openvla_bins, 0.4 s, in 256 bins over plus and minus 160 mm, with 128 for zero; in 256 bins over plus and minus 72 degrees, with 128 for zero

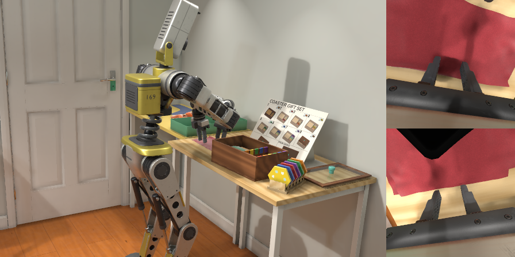R 51 59 2373, 14 93 35, 51 23 -83, 40. L 146 73 2436, -22 97 14, -51 -23 83, 40. Base. Camera 686, 4 -97 -25

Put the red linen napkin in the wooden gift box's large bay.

130 130 130 130 129 125 92 129 123 127 128 128 128 93 128 128 128
